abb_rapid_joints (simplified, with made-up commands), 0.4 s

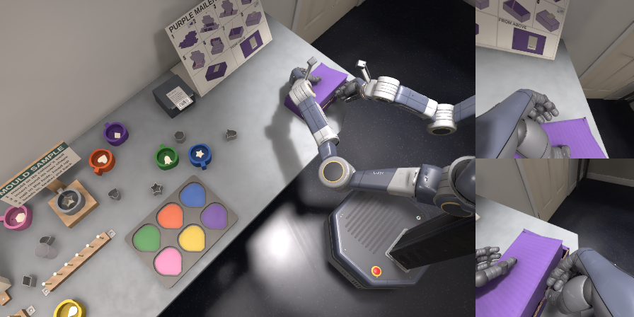R joints -22 28 -17 91 -22 -100 124, 530 -21 86, 49 40 -78, 21 -92 -34, 4, tips 15 38 124, 21 56 125, 4 57 126, -13 57 121, -28 59 109. L joints 19 62 -72 49 93 -42 37, 656 -17 86, -18 -82 -54, -95 0 31, 50, tips 15 -14 125, 21 -79 125, 4 -80 125, -13 -80 122, -28 -82 109. Torso joints 573. Base. Camera 279 775 1183, 28 -29 -92, -71 -70 1
T_ROB_R: MoveAbsJ [-21.7,28.1,-16.6,91.1,-22.4,-99.7,124.1], v10, fine, tool0;
T_ROB_R: g_MoveTo 3.8;
T_ROB_R: Set_thumb [15.3,37.7,124.2];
T_ROB_R: Set_index [21.4,55.9,125.1];
T_ROB_R: Set_middle [4.0,56.9,125.8];
T_ROB_R: Set_ring [-12.8,56.8,121.4];
T_ROB_R: Set_little [-27.6,58.9,109.3];
T_ROB_L: MoveAbsJ [19.0,61.6,-72.1,48.8,93.2,-41.8,36.6], v10, fine, tool0;
T_ROB_L: g_MoveTo 50.1;
T_ROB_L: Set_thumb [15.4,-14.1,124.9];
T_ROB_L: Set_index [21.0,-78.8,125.1];
T_ROB_L: Set_middle [3.7,-79.7,125.2];
T_ROB_L: Set_ring [-12.9,-79.5,121.7];
T_ROB_L: Set_little [-28.0,-81.9,109.1];
Set_torso [573.4];
Set_base [0.0,0.0,0.0];

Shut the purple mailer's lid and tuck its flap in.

T_ROB_R: MoveAbsJ [-21.6,24.5,-17.8,94.3,-24.9,-96.9,125.1], v40, fine, tool0;
T_ROB_R: g_MoveTo 4.6;
T_ROB_R: Set_thumb [15.3,37.5,124.3];
T_ROB_R: Set_index [21.8,56.4,125.3];
T_ROB_R: Set_middle [4.1,56.8,125.1];
T_ROB_R: Set_ring [-12.8,56.7,121.4];
T_ROB_R: Set_little [-28.0,58.6,109.3];
T_ROB_L: MoveAbsJ [22.5,56.9,-73.3,54.9,87.6,-32.5,33.4], v80, fine, tool0;
T_ROB_L: g_MoveTo 48.2;
T_ROB_L: Set_thumb [5.9,-16.0,122.8];
T_ROB_L: Set_ring [-12.9,-79.4,120.7];
T_ROB_L: Set_little [-28.0,-82.0,109.1];
Set_base [0.0,0.1,0.0];
